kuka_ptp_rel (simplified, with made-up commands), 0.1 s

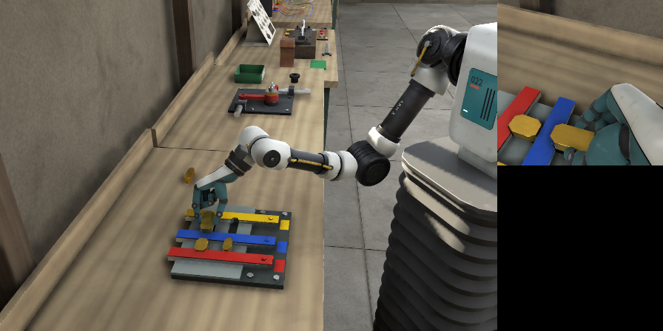R joints 23 7 91 10 -67 40, 603 -249 49, 26 43 -87, 86 -50 1, 12, tips 15 27 124, 15 65 126, 7 45 63, -10 43 56, -22 42 51. Torso joints 404. Base. Camera 836 632 723, -31 -81 -50, -93 37 -1

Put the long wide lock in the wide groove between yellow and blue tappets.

PTP_REL {A1 -0.15, A2 0.08, A3 -0.34, A4 0.26, A5 0.63, A6 0.00}
GRIP(0.0)
